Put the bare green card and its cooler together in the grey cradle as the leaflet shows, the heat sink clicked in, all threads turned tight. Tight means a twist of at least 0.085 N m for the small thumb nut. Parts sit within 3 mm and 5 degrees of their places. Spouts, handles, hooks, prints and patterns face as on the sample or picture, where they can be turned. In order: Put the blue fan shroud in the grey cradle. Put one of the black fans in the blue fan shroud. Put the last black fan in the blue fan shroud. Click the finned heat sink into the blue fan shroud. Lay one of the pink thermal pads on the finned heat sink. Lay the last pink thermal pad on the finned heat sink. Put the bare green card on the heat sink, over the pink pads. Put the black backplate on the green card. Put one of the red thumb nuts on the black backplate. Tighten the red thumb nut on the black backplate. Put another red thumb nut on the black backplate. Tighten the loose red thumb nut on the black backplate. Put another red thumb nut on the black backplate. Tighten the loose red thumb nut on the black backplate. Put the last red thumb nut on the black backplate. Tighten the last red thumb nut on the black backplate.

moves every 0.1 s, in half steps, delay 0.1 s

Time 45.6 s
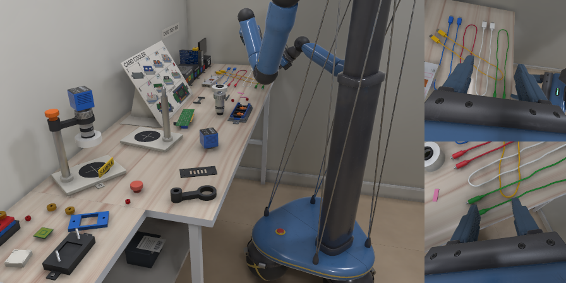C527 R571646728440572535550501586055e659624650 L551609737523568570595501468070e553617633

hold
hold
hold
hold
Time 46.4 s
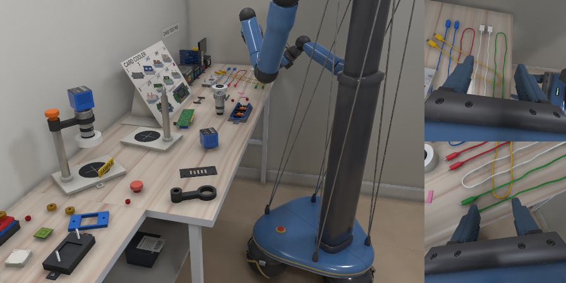C527 R572646729440572535551500586055e660624651 L552609738524568570595500468070e554617634

hold
hold
R495500497500496498490 L490506500500500500494
R490502494499490496500 L476516503
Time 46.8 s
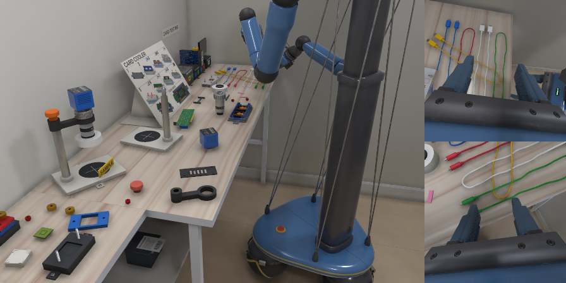C527 R572646728440572534550500587055e659624652 L551609737524567570595500468070e553617634

R483504489498484492500 L458528505502502500500
R476506485498478490500 L440538505
R467506481496470491500 L426546506502502500500
R464506477496464491500 L415552507502502500500
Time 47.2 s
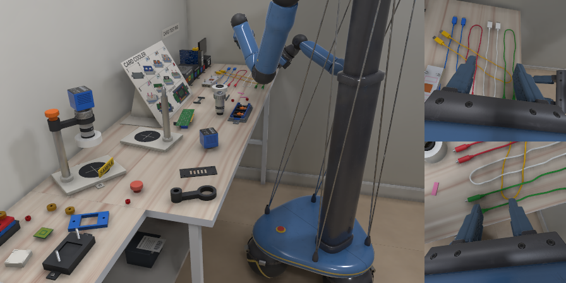C527 R567647725440576523534499594045e655624656 L538617739525567570594500466064e549617633

R464506475496464491500 L411556507502502500500
R464506475496464493500 L411556507502502500500
R464506477497462495500 L411556507502502500500
R464506477495462497500 L411554507504502499500
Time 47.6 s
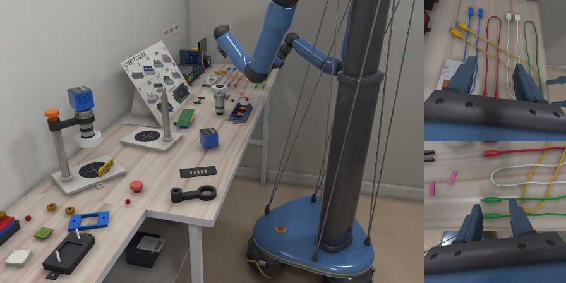C527 R558649720441580504506500600045e648624664 L518630740527565571593500464064e542615633

R464504475495464497500 L411556507
R464504475496464499500 L413554507502502500500
R464504477495462503500 L422548507
R466504477495462505500 L434540507502500500500
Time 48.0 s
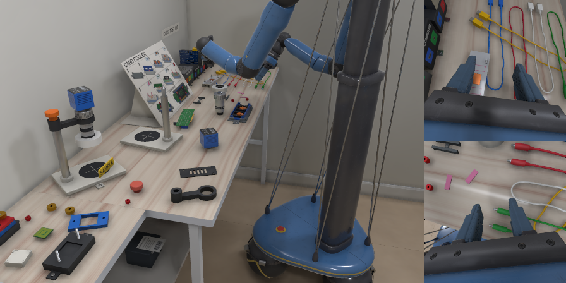C527 R549650714443580481474504597045e640623671 L498643742529563572593500462064e532610638

R466504477495464505500 L454528504
R466502475493464508500 L471518500
R466500475494464511500 L487508499
R466502477494464511500
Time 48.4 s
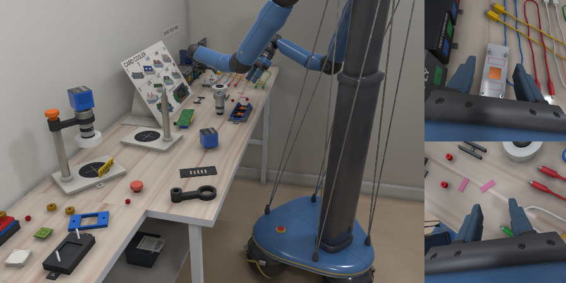C527 R542651709445576465451505587045e633621677 L492646743529563572593500463064e527607640

R465502479493466514500 L500500500
R465502479493468516500 L500500500500502500500
R469502480495472513500
R476500483495476513500
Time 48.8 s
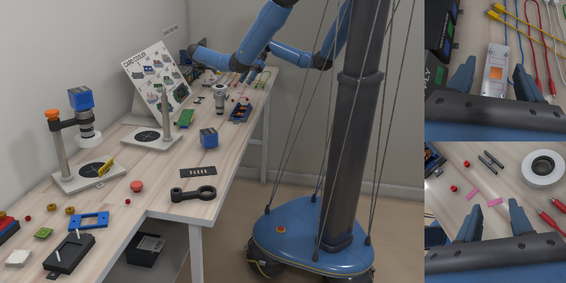C527 R535652705449568448431503572045e625617683 L492646743530563572592500462064e527607640

R483498487496482511500
R490500492497490507500
R495500495
hold
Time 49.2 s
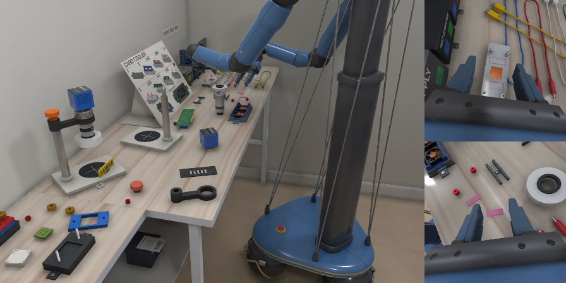C527 R532652703450564442424500565045e622616685 L492646743530563572592500462064e527607640

R500498500500500500500
hold
L502500500
L504506501
L507512503
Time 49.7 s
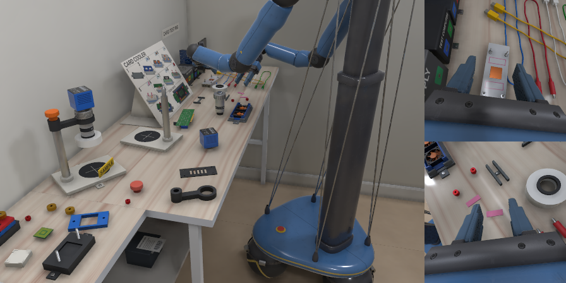C527 R532652703450564442424500565045e622616685 L492647743530563572592500462064e527607640

L509520504
L512528508
L512534510
L508534510
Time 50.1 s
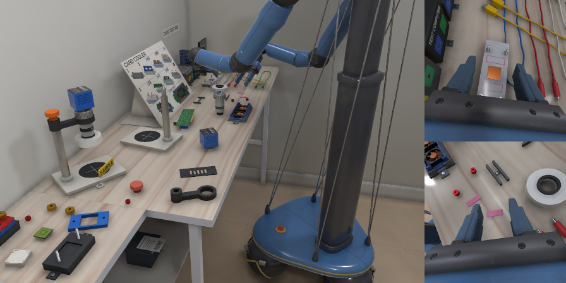C527 R532652703450564442424500565045e622616685 L495653744530563572592500462064e528607641

L506530507
L503522505
L501512504
L500504500
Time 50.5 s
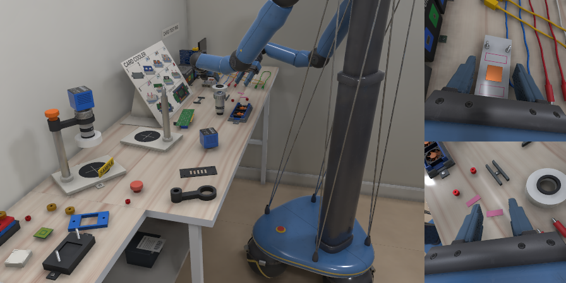C527 R532652703450564442424500565045e622616685 L496658746530563572592500462064e527605643

hold
L500500500500500500460
L500500500500500500460
L500498500500500500460
hold
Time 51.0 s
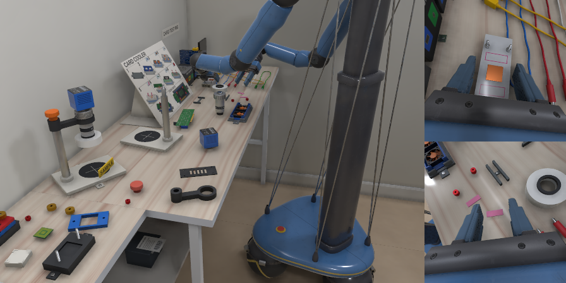C527 R532652703450564442424500565045e622616685 L496659746530563572592500462060e527605643

L500500500500500500460
L500500500500500500490
L500500500500500500490
L500500500500500500490
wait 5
R501506496
R500514492
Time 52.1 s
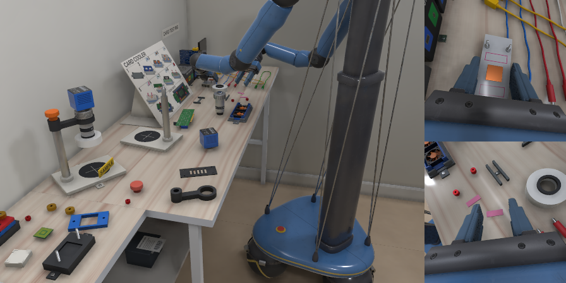C527 R532652703450564442424500565045e622616685 L495659746530563572592500462052e527605643

R499524486
R497530484
R495530487
R494526491
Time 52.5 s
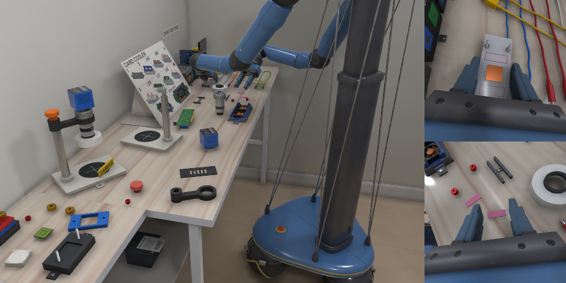C527 R531657700450564442424500565045e623616683 L495659746530563572592500462052e527605643

R497516495
R500508498
R500504500
hold
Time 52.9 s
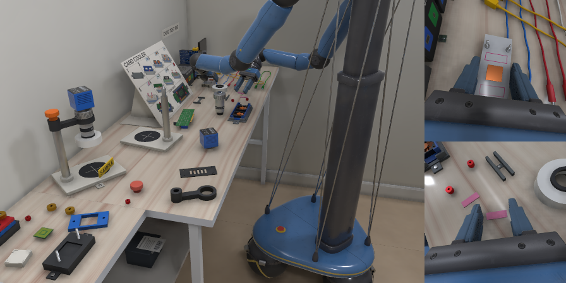C527 R531661699450564442424500565045e622616683 L495659746530563572592500462052e527605643

hold
R500502500500500500488
hold
hold
hold
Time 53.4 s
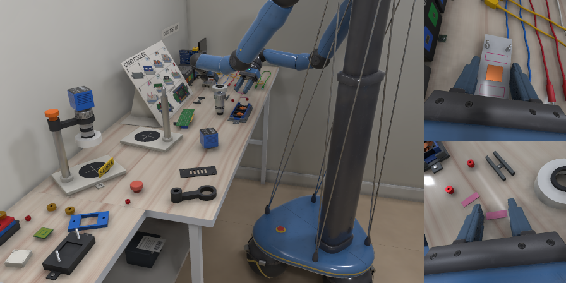C527 R531661699450564442424500565035e622616683 L496659746530563572592500462052e527605643

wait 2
R500496500 L500494500
R500488500 L500484500
R500476498 L500470500
R502466498 L505462495
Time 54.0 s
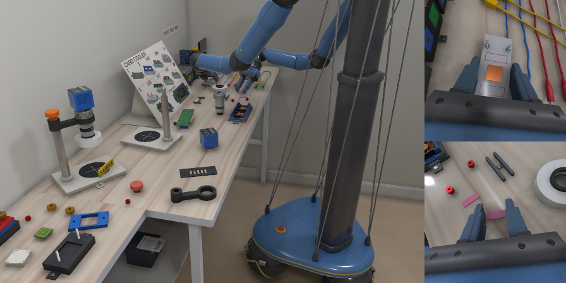C527 R531659699450564442424500565035e623617683 L495657746530563572592500462052e528606642

R507458494 L513454483
R512450491 L523452472
R519440484 L535454455
R526436478 L549456442
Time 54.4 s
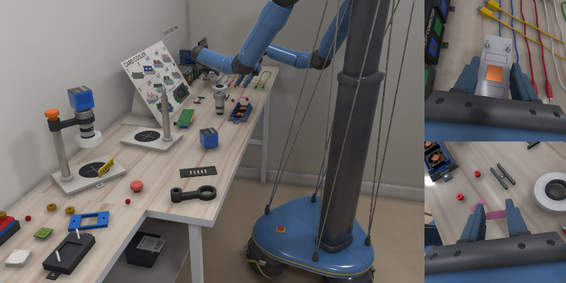C527 R532649697450564442424500565035e625618681 L499647741529563572593500462052e533612635

R535432472 L557458432
R540430469 L558462428
R536438469 L553466435
R529448475 L545472445
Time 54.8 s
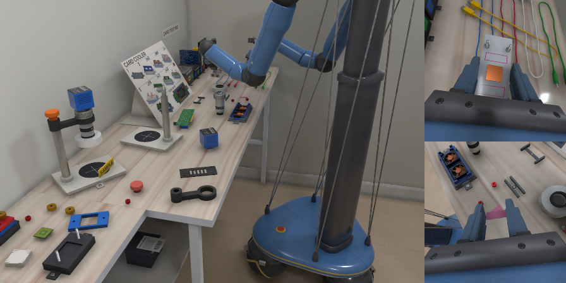C527 R540634691450564442424499565035e630620677 L511638726529563572593500462052e544620622

R520462481 L533480462
R514476489 L521488477
R507490494 L510494490
hold
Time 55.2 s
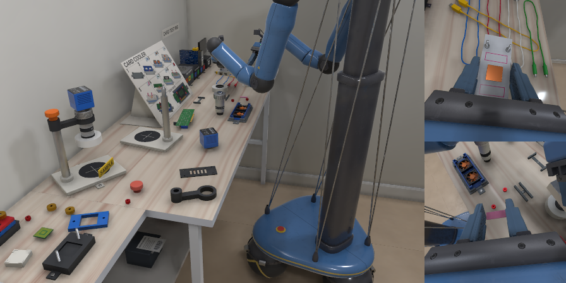C527 R544627688450564442424500565035e631621676 L517634719529563572592500462052e548622617

hold
hold
B500500505
B500500515
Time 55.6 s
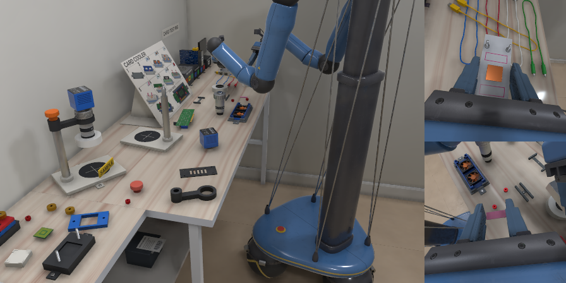C527 R544627687450564441424500565035e631621676 L517634718529563572593500462052e548622617

L500498498 B500499525
B499499535
B499499544
B499499553
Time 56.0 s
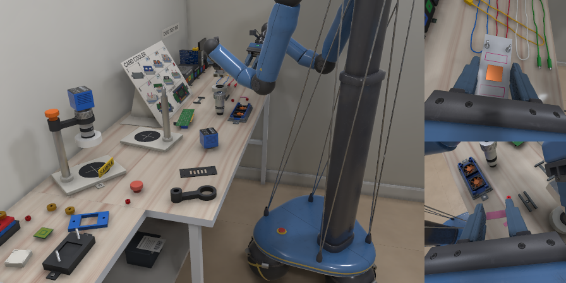C527 R537627679456564437417500556035e625621677 L507634707522563574596500472052e548622609

B500499560
B499499566
B499498570
B499498575
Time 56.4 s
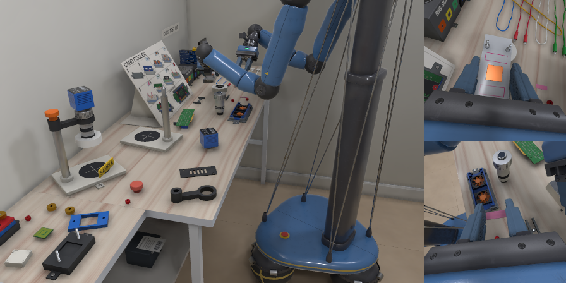C527 R526627662470564429408500539035e612621677 L491634683507563577600500492052e551622596

B499498577
B499499578
B499499578
B499499576
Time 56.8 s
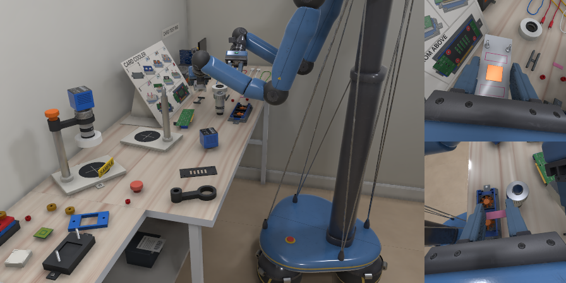C527 R518627638488564424401500516035e598621674 L479634650488563577599500516052e558622580

B499498572
B499498567
B500499562
B500499555
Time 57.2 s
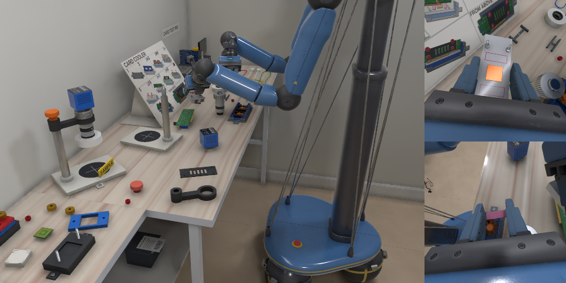C527 R516627616504564423400500494035e586621668 L475634620472563572593500536052e567622568

B499499547
B499499538
B500500528
B500500518
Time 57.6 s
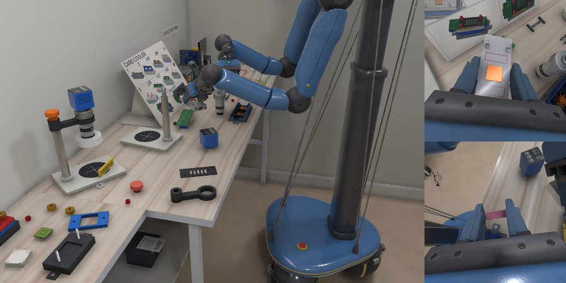C527 R516627604514564424402500482035e580621664 L475634602463563568588500548052e573622562

B500500508
hold
hold
hold
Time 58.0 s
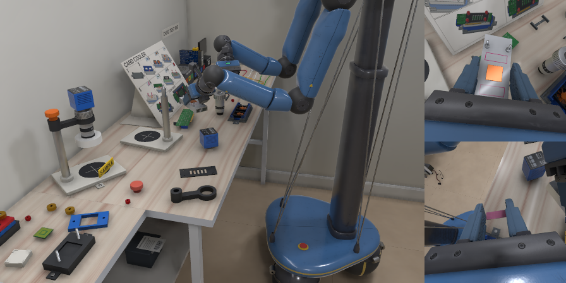C527 R516627602515564424402500481035e579621663 L476634600462563568587500549052e574622561

hold
hold
R491500506500502500500 L508500500498504500500
R477500515500504500500 L516504500498508498500
R457498530500508500500 L530508504496516499500
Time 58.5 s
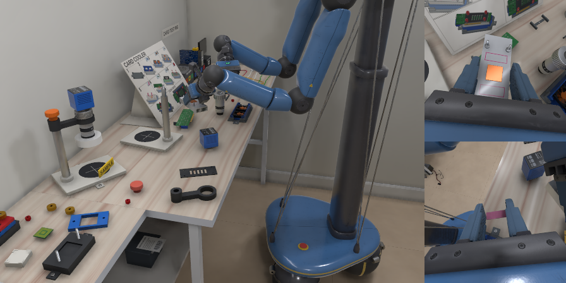C527 R515627603514564424402500482035e578620664 L477635600464564568588500547052e574622561

R441498540500512500500 L546512506496522499500
R427500549502516500500 L564516510495528497500
R420500555502518502500 L577518514495532497500
R425498551500516502500 L585518516496534499500
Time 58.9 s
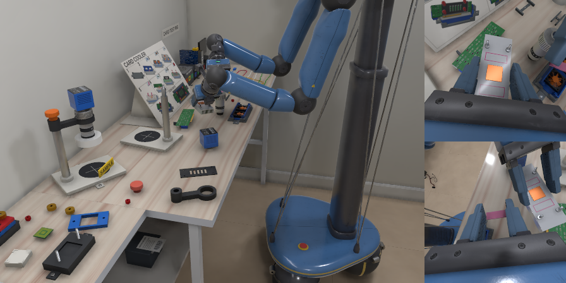C527 R501627613507564424400500492035e570617666 L488638602478567571595500530052e579623562

R436498543500514500500 L588518517498536498500
R454500531500510500500 L588518519500536498500
R471500519500506500500 L585518522502534498500
R486498509 L572518527504534499500
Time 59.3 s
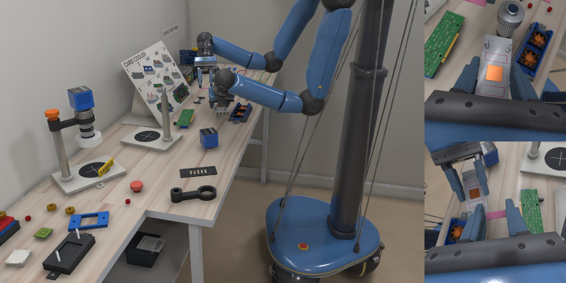C527 R488627622500564423400500501035e564615668 L510643607500568573600499501052e587624562

R497498503500502502500 L553518535506534499500
L532518542508530498500
L515512542508526498500
L505508532504518501500
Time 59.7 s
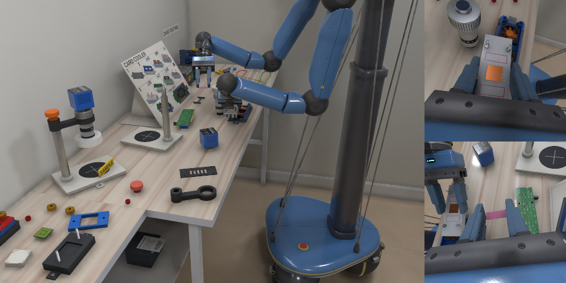C527 R487627622498564423400500502035e564615668 L518647616518564575597499477052e586624563

L498504521502510502500
L500502510502504500500
hold
hold
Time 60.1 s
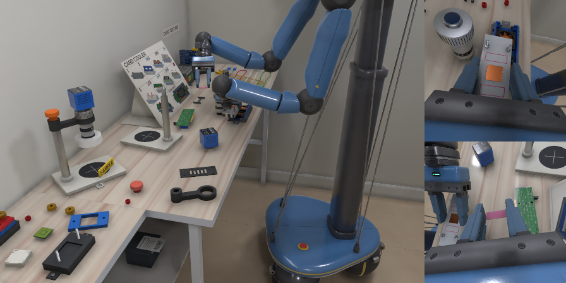C527 R487627622498564423400500502035e564615668 L518648619521563575596500473052e584623564

hold
L504498507
L510500516
L518502527
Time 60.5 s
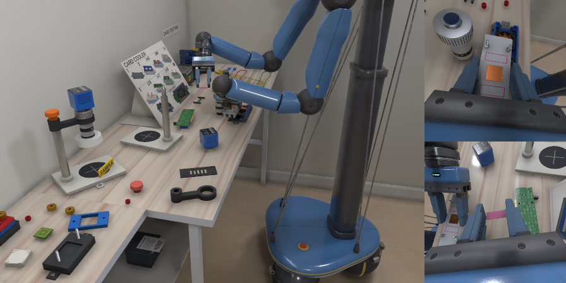C527 R487627622498564423400500502035e564615668 L519648620521563575596500473052e584624564

L525502538
L530504544
L531506548
L525508539
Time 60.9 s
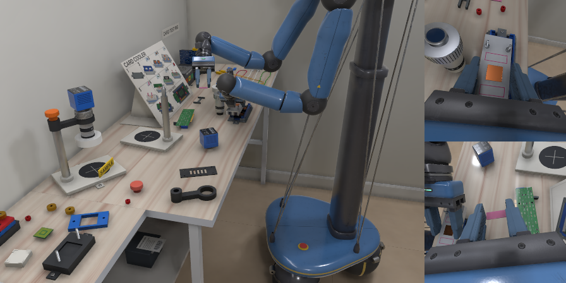C527 R487627622498564423400500502035e564615668 L524649629521563575596500473052e588624564

L518512527502498500500
L511516514
L505516505
L500516500
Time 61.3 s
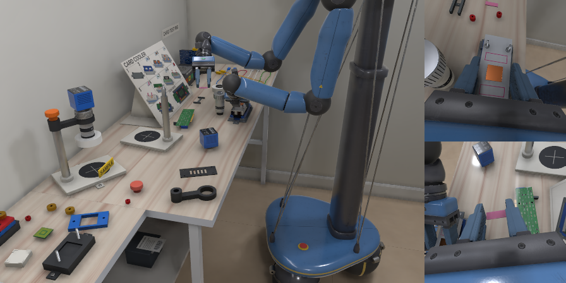C527 R487627622498564423400500502035e564615668 L528652634521563575596500474052e591624564

L500516500
L500516500
L500522500
L500524500
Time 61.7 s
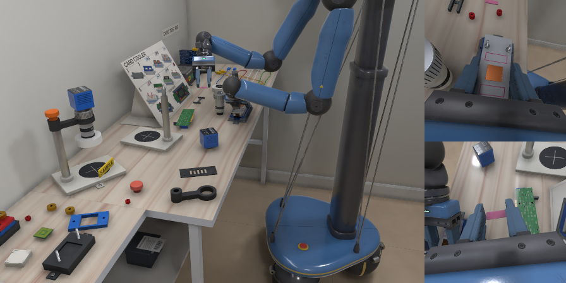C527 R488626622498564423400499502035e564615668 L528653634521562576596500473052e590624564

L500526500
hold
hold
hold
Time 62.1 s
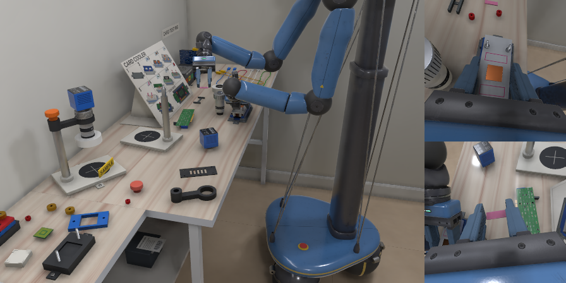C527 R488627622498564423400499502035e564615668 L528654634521561576596500473052e590624564

L500520500
L500516500
L500508500
L500500500
L500494500
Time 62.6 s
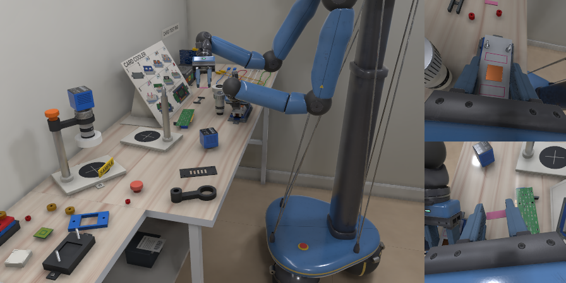C527 R487627622498564423400500502035e564615668 L528654634521561576596500473052e591624564

L500490500
hold
hold
hold
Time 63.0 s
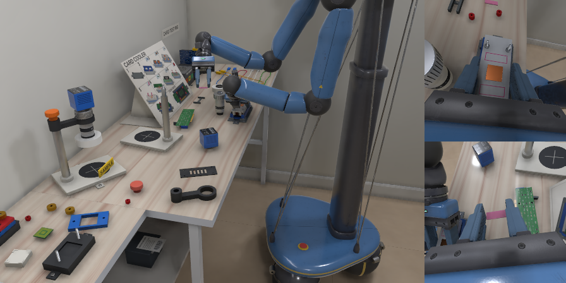C527 R487627622498564423400500502035e564615668 L528652634521563575596500473052e591624564

hold
L500500498
L500502498
L500504500
L500504500
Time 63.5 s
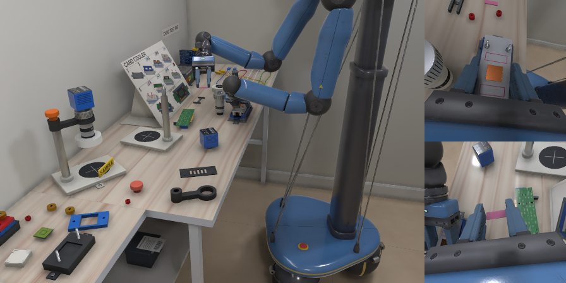C527 R487627622498564423400500502035e564615668 L528653634521562575596500473052e591624564

L500502498
L500502498500500500511
L500502500498500500500
L500502500
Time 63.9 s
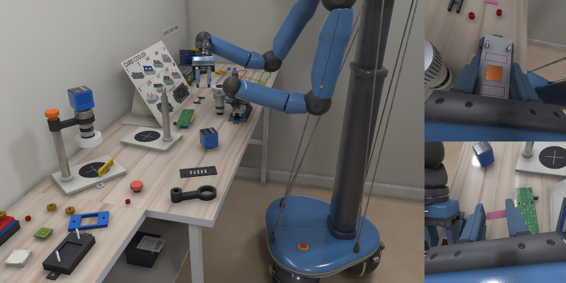C527 R487627622498564423400500502035e564615668 L528653634521562576596500473052e591624564

hold
hold
hold
hold
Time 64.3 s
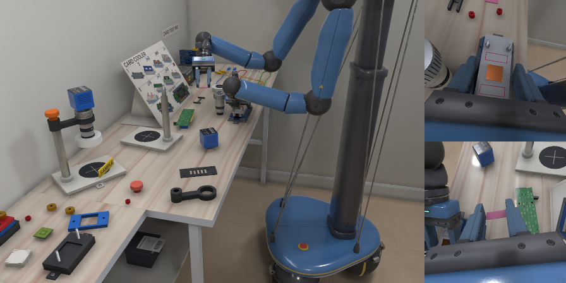C527 R487627622498564423400500502035e564615668 L527654634521563575596500473063e591624564

hold
L500494500
L500486500
L500474500
